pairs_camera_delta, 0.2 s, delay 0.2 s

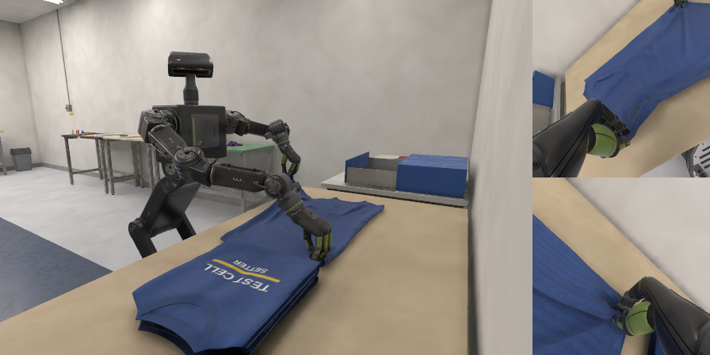R 142 213 845, 5 98 19, 91 4 -42, 0, tips 15 36 125, 21 52 126, 5 51 126, -13 47 122, -28 49 109. L 94 -8 1377, -18 93 31, -82 -32 47, 0, tips 15 -38 125, 21 -52 126, 3 -46 124, -13 -47 122, -28 -49 109. Base. Camera 1202, 0 -98 -21

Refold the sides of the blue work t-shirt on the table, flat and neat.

R: position x=-1 y=-2 z=+0 rotation rx=+0.1 ry=-0.1 rz=+0.3 grip=-1 thumb thumb_x=+4 thumb_y=+35 thumb_z=-17 index index_x=-1 index_y=-18 index_z=-8 middle middle_x=+0 middle_y=-11 middle_z=-6 ring ring_x=+0 ring_y=+0 ring_z=+0 little little_x=+0 little_y=+0 little_z=+0 | L: position x=+0 y=+0 z=+0 thumb thumb_x=+4 thumb_y=-34 thumb_z=-17 index index_x=-2 index_y=+22 index_z=-10 middle middle_x=+2 middle_y=+7 middle_z=-4 ring ring_x=+0 ring_y=-1 ring_z=+0 little little_x=+0 little_y=+0 little_z=+0 | base forward=+0 left=+0 turn_left=+0.0
